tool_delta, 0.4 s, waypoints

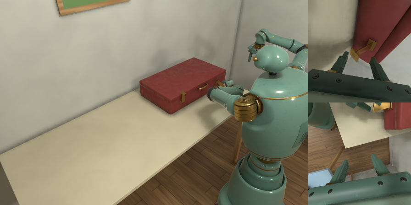R 706 778 1586, -6 100 7, -65 -10 75, 61. L 514 965 1572, -16 35 92, -25 -92 30, 58. Base. Camera 1037, -2 57 82, 100 4 0

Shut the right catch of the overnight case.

R500500500 L503500509 B500500500
